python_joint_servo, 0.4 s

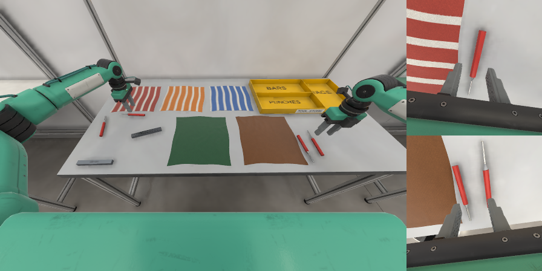R joints 82 82 -84 105 89 -89 22, 496 -516 905, 0 1 -100, 1 -100 -1, 43. L joints 83 46 -86 70 86 -86 -69, 710 396 862, 1 -1 -100, -100 4 -1, 40. Torso joints 568. Base. Head 0 52. Camera 130 -1 1352, 61 0 -79, 0 -100 0
right.servo_j([1.440, 1.435, -1.459, 1.836, 1.557, -1.551, 0.392])
right.gripper.move(0.043)
left.servo_j([1.446, 0.811, -1.505, 1.219, 1.503, -1.505, -1.207])
left.gripper.move(0.040)
torso.move(0.568)
base.move(0.000, 0.000, 0.000)
head.move(0.000, 0.906)

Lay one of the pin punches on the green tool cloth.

right.servo_j([1.365, 1.457, -1.489, 1.771, 1.521, -1.446, 0.309])
right.gripper.move(0.040)
head.move(0.001, 0.906)
